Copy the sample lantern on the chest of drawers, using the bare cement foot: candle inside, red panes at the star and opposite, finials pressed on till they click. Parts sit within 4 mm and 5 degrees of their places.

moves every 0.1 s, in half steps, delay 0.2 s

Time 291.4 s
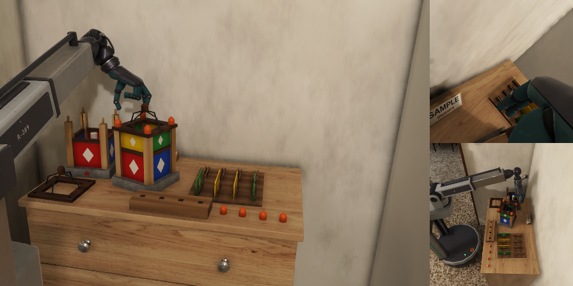C519 R439579573501600496600499506069t515505622i524589623m506589623r491531579l482532571e407536546

R604518468502508500500t500506500i500490500m500489500
R601522462500508500500t500506500i500490500m500489500
R598528457500508500500t500506500i500494500m500495500
R595534451500508500500t500507500i500493500m500495500
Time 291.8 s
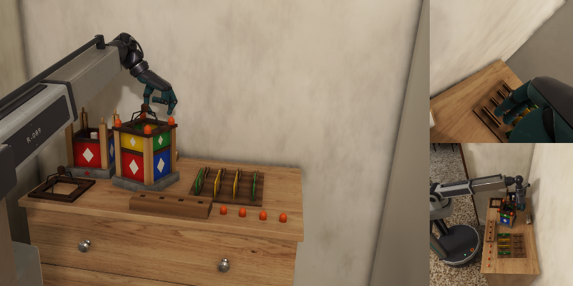C519 R462582569500600497600500501046t515515622i524577623m506576623r491531579l482532571e427538543

R588538446500508500500t500507500
R583542443500508500500t500504500
R576546436500508500500t500505500
R570550433502508498500t500505498i499498499m500498499r500500498l500500499
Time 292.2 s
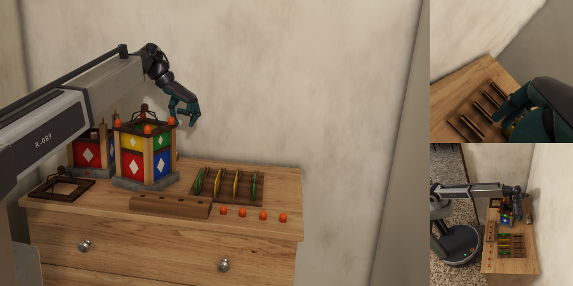C519 R482589559499600497600501495030t515523622i524568623m506568623r491531579l482532571e445544535

R565552428502508498500t500503500i499500500m500500499r500500499l500500501
R558552427502508500500t500501500i500501500m500501500l500500501
R552554428502506500500m500501500
R543556434502506498500
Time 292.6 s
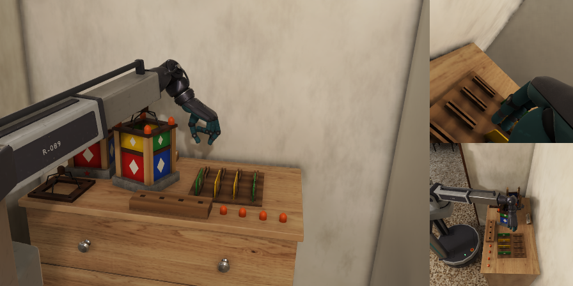C519 R498599544499600498599501489023t515528622i523566623m506566622r491531578l482532570e458553523

R527550457
R513542480
R505524495
hold
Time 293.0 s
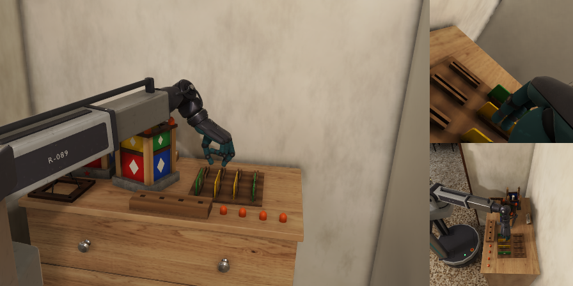C519 R507611531499600500599501485024t515528622i524567623m506567622r491531578l482532571e465563511

hold
hold
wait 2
R496500503
hold
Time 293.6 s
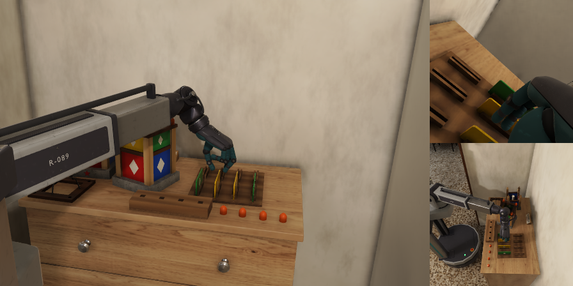C519 R508614530500600499599500485024t515528622i524567623m506567622r491531578l482532571e465566510

hold
hold
R498514500t500504500i500496500m500498501
R498526502t500506500i500495500m500496501
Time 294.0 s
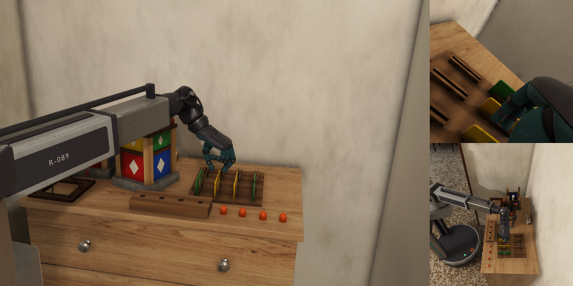C519 R507614530500600499599500485024t515528622i524567623m506567622r491531578l482532571e465566511

R498530502i500494499m500496500
R500526502t500505500i500494499m500494500
R500518502t500504500m500494500
Rt500504500i500498500m500495500
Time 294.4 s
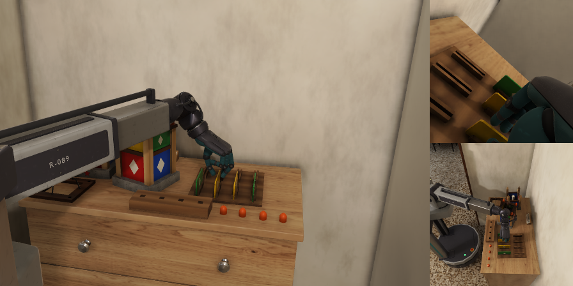C519 R507619530500600499599500485014t515533622i524561623m506563623r491531578l482532571e465569511

Rt500504500i500498500m500494500
Rt500505500i500496499m500494500
Rt499505500i500495499m500494500
Rt499500500i500496499m500499500
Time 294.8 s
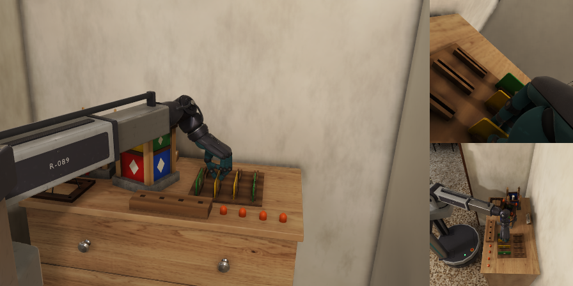C519 R507621530500600499599500485003t516538622i524558622m506556623r491531578l482532571e465571511

Rt500503498i499500500m500497498l501500500
Rt501509496i499499499m500495497r500499498l501500498
Rt502513495i499497499m499493497r500499496l502499496
Rt501513495i499495499m499493497
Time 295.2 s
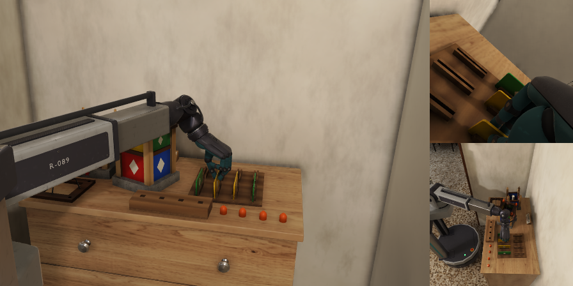C519 R507620530500600499599500485001t515539622i523555621m507554623r492531578l482532571e465571511

Rr500499496l502499496
Rm499492496r500499496l501499496
R498496500r500499496l501499496
R498482500r500499496l501499496
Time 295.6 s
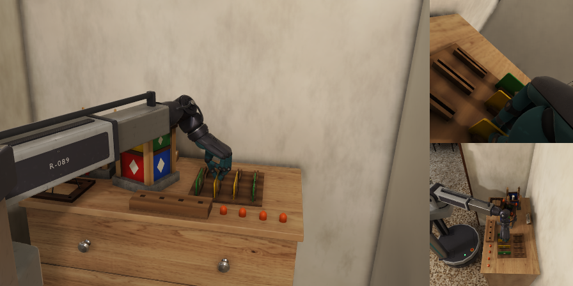C519 R507620530500600499599500485000t515540622i523554621m506554623r492530574l483531565e465571511

R499464504r500499496l501500497
R493450517498494500500r500499496l501500497
R481442534498486500500r500499496
R469440554500476500500m500493497r500499496l500501498
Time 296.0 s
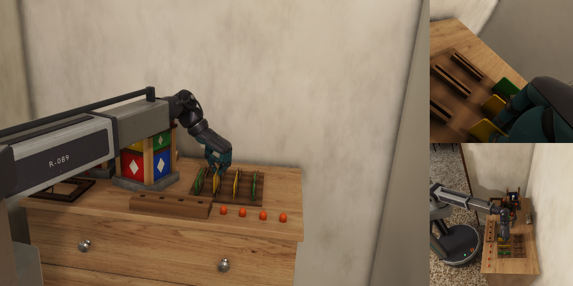C519 R507615531500600499599500486000t515540622i523554621m505553623r492529570l484530560e465568511

R461442570500468498500
R454446573498464498500
R445448570498464500500r500500497l500500499
R441450567500464500500
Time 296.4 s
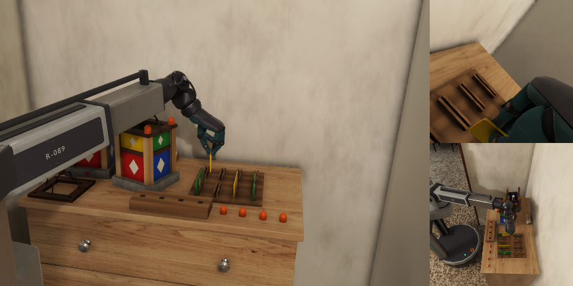C519 R500603543501600498600500505000t515540622i523554621m506554623r492528566l483531558e460558516

R438452564500464498500
R435454560500464498500
R431454557500464500500
R426456553500464500500
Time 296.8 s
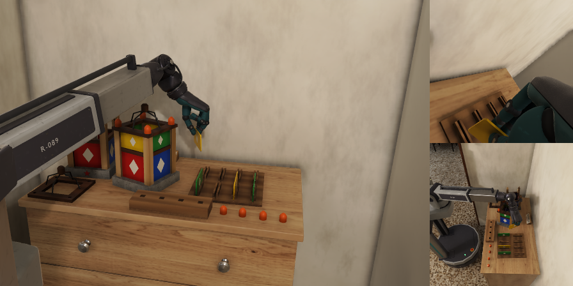C519 R487592556502600497595499531000t515540622i523554621m506553623r492528565l483531556e451548523

R423458550500464500500
R420460544498464500500
R418460541498464500500
R415460537500464500500
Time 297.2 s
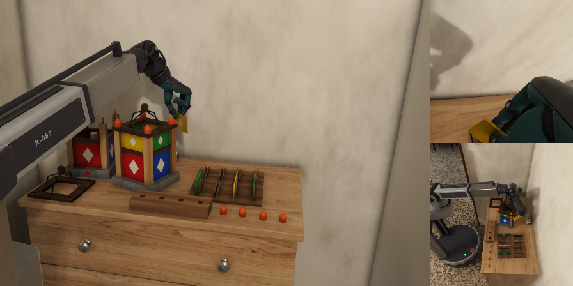C519 R472583567503600497584499555000t515540622i523554621m506553623r492528565l483531556e441540527

R413462535498464500500
R410464532498464500500
R408468530498464500500
R407472526498464500500
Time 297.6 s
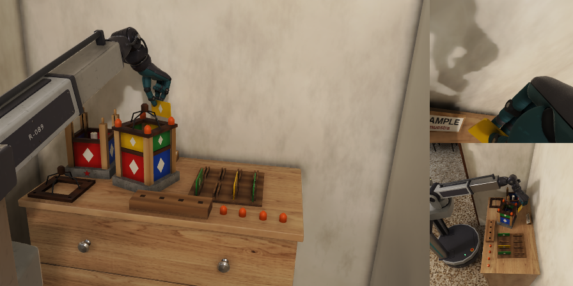C519 R453574575505600496566500575000t515540622i523554621m506553623r492528565l483531556e429533530

R405474525498464500500
R402478521496466501500
R399482517496466501500
R399488513496464503500
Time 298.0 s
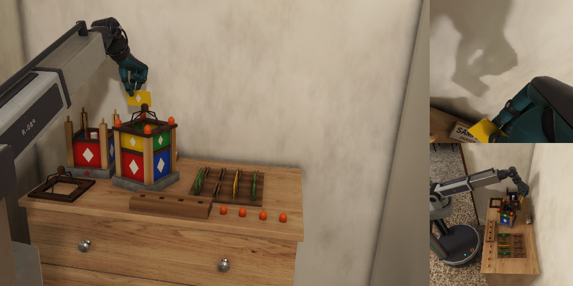C519 R436569580507600496547500588000t515540622i523554621m506553623r492528565l483531556e417527532

R400496509496464503500
R404508507496466501500
R411518503496470501500
R437528501496480503500
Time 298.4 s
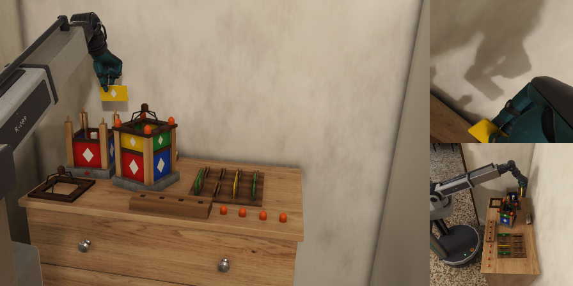C519 R411566582508600495519503598000t515540622i523554621m506553623r492528565l483531556e404524534

R472532501498492502500
R492522501
hold
hold
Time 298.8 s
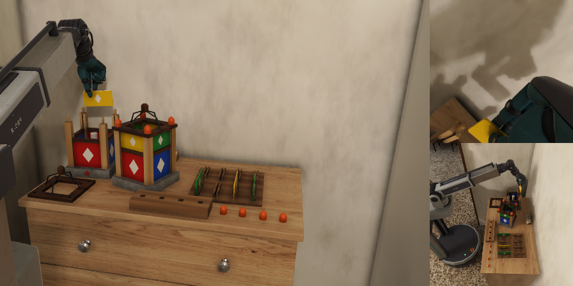C519 R400572583508599494507505600000t515540622i523554621m506553623r492528565l483531556e396528534

hold
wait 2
R504502499
hold
hold
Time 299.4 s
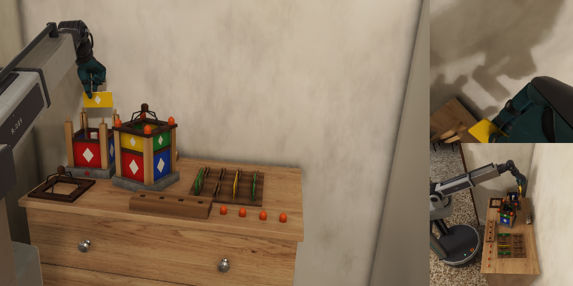C519 R400572582508600494507505600000t515540622i523554621m506553623r492528565l483531556e396529534

R502500502
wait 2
R502504500
R502508500
R502510500502500500500
R500508500
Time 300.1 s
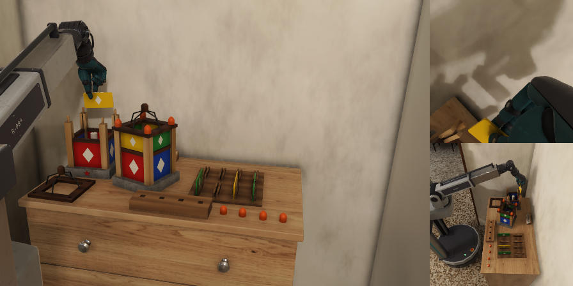C519 R400573582508600494507505600000t515540622i523554621m506553623r492528565l483531556e396529534

R500508500502500500500
R502510500504500499500
R502510500
R502510500
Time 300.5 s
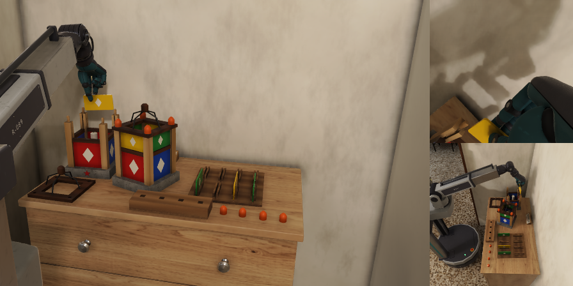C519 R400575582508600495507504600000t515540622i523554621m506553623r492528565l483531556e396531533

R502510502
R502510502
R501508506
R500506510
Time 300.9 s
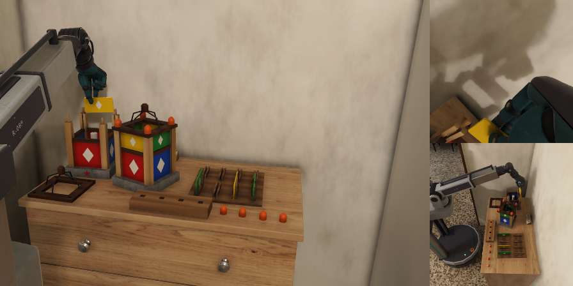C519 R401577582508600497507503600000t515540622i523554621m506553623r492528565l483531556e396533532

R497504507
R492502501502498500500
R496502499501496504500
R502504498501496506500
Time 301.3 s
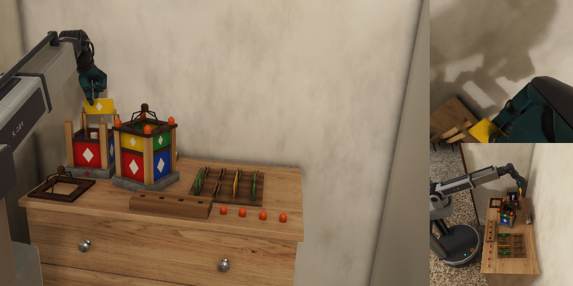C519 R400578583508600497507503600000t515540622i523554621m506553623r492528565l483531556e396535533

R506506499501504508500
R506504497501512506500
R506502499501506506500
R508502501501498506500
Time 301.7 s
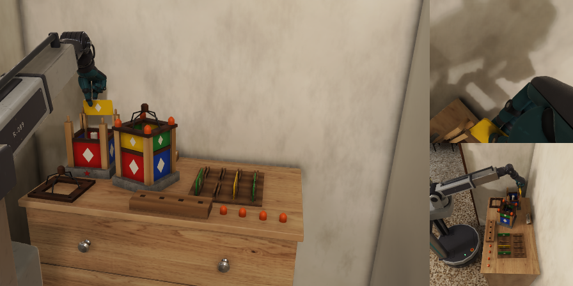C519 R400579583505600498507502600000t515540622i523554621m506553623r492528565l483531556e397536532

R509502503501496504500
R504502501
hold
Rt500511495i500497499r500501498
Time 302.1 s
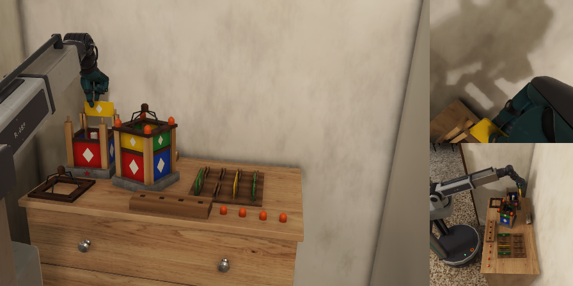C519 R401580582501600498508502600000t515540622i523554621m506553623r492528565l483531556e399536531

hold
R500510502
R500522502
R500534502
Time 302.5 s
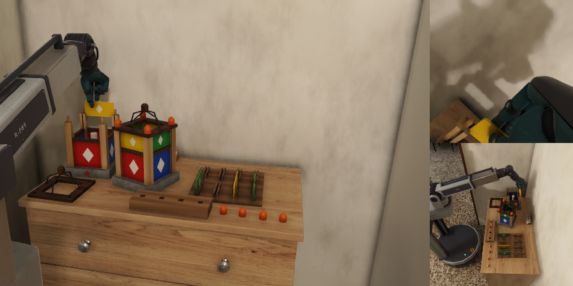C519 R401580583501600498508501600000t515540622i524554621m506553623r492528564l483531556e400536531

R502538500500498502500
R502536500
R502532500
R500522500
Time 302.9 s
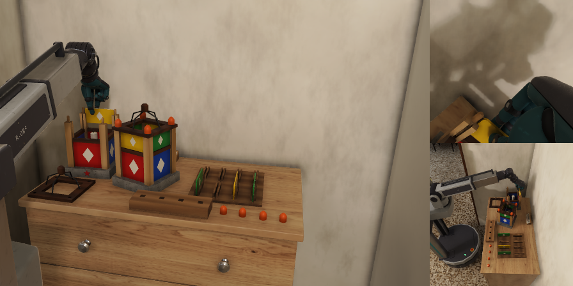C519 R401587583500600499507501600000t515540622i524554621m506553623r493528564l483531556e400542531

hold
R500500502
hold
Rt501510497m500494497
Rt500504499i500499500m500497499
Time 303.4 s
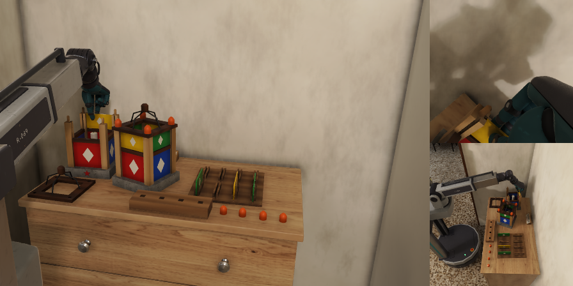C519 R401591583500600499507501600000t515540622i524554621m506553623r493528564l483531556e400546531

R502504500t500500499i500501500m500501500r500499500
Rt500500499r500499500
Rt500499500m500501500r500500499
Rt500499500i500501500m500501500r500501500
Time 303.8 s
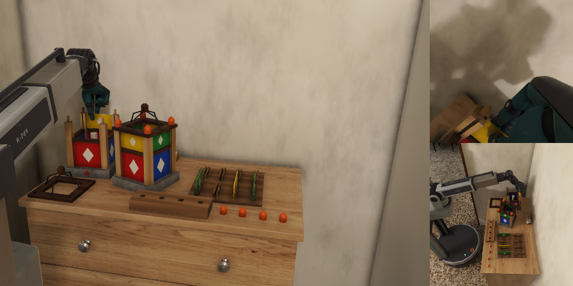C519 R401591583500600499507501600000t515539622i524555621m506554623r493528564l483531556e400546531

Rt500498500i500503501m500503500
R500500502t500494500i500506502m500507500r500500502l500500502
Rt500494500i500507501m500508499r499501505l500500508
Rt500496500r499501505l500500506
Rr499503507l499501509
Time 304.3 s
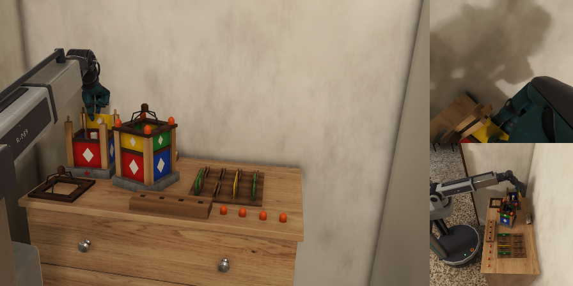C519 R401591583500600499507501600010t515535622i524559622m506560623r493528565l483530557e400546531

Ri500501500m500499500r499502507l500501507
R502488502t500497500i500503500m500503500r499501506
R502470502t500495500i500504500m500504500r500500504
R500454500t500496500i500504500l500501502
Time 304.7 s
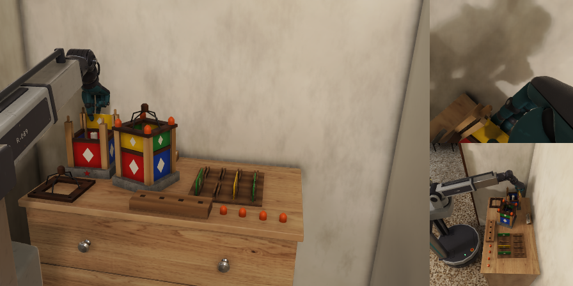C519 R401591583500600499507501600016t515532622i524563623m506563623r491531575l482531567e400546531

R500448500l500501502
R513448502500498500500l500501502
R529452503500494500500
R557464502502486498500
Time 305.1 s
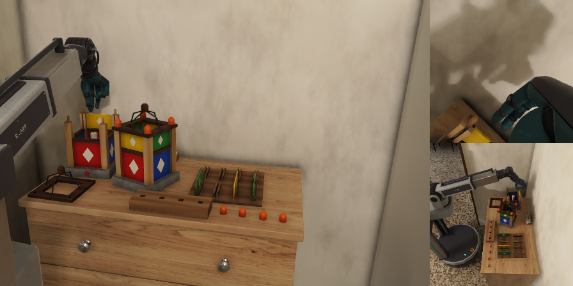C519 R401581583500600499507501600024t515528622i524568623m506567623r492531578l482532570e400539531

R585482501504478497500
R606498500506474497500
R611508497506472497500
R609514495506472497500
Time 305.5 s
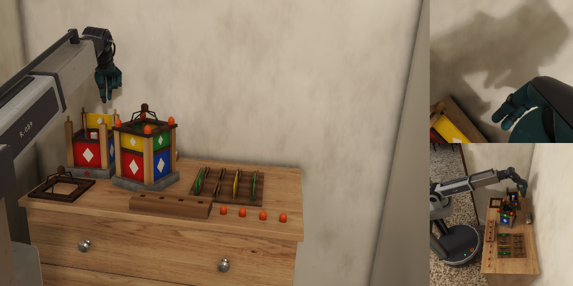C519 R415575583502600501495499600025t515528622i524568623m506567623r492531578l482532570e411533531

R606520494505472495500
R606526492507472495500
R603530486505472495500
R602534480505472495500
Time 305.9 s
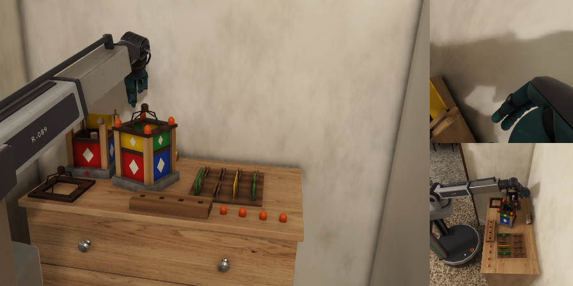C519 R438578582504600506474495596025t515528622i524568623m506567623r492531578l482532570e435535531

R599536475505472493500
R596540469505472493500
R591542464505472493500
R588546458505472491500
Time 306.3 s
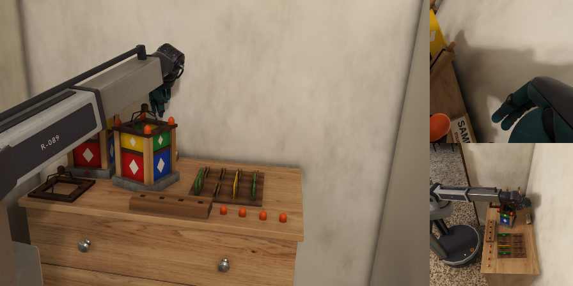C519 R459586577506599511454493588025t515528622i524568623m506567623r492531578l482532570e457542528

R585548453505472491500
R580548446503470491500
R573548439501468492500
R563546432500466490500
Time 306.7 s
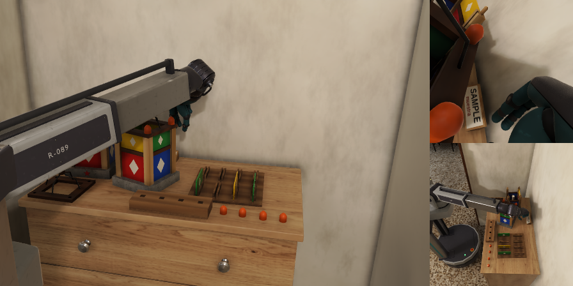C519 R476594569509598517438492578025t515528622i524568623m506567623r492531578l482532570e477551522

R556544427498466490500
R544538423497466492500
R534534417493466495500
R518522414489466498500
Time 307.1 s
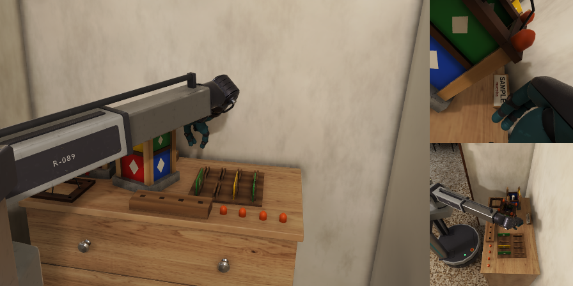C519 R492605553510597521418497558025t515528622i524568623m506567623r492531578l482532570e492558513

R505512410484468501500
R493506412482472503500
R485506415481474505500
R485512438483480507500
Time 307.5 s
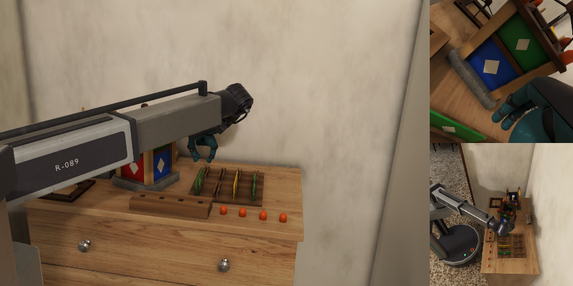C519 R495609534507598516407500537025t515528622i524568623m506567623r492531578l482532570e500562504

R490524463489488504500
R496522487
R497510496496498501500
hold
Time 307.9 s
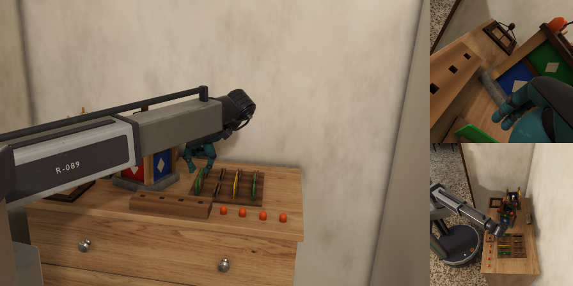C519 R493613522502600508403500525025t515528622i524568623m506567623r492531578l482532570e500564498

hold
R498500502
hold
R496500503
hold
R496500503
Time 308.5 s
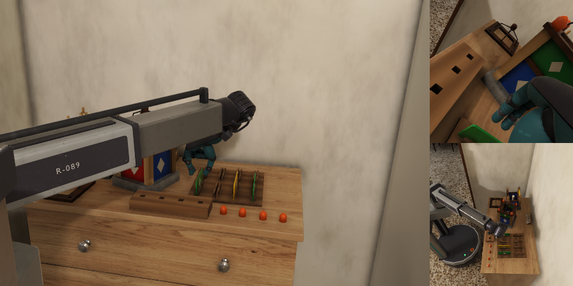C519 R493613522502600507403500524025t515528622i524568623m506567623r492531578l482532570e501565498

hold
hold
R498514502i500499500
R498526500t500504500i500495500m500497500
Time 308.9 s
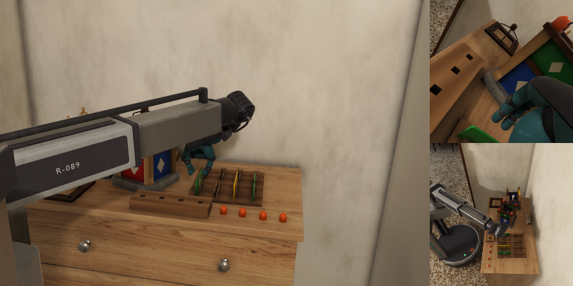C519 R492613522502600507403500524025t515528622i524568623m506567623r492531578l482532570e500565499

R500530500m500496500
R500528500t500504500i500494499m500496500
R498518502t500504500i500495499m500496500
Rt500504500i500496499m500496500
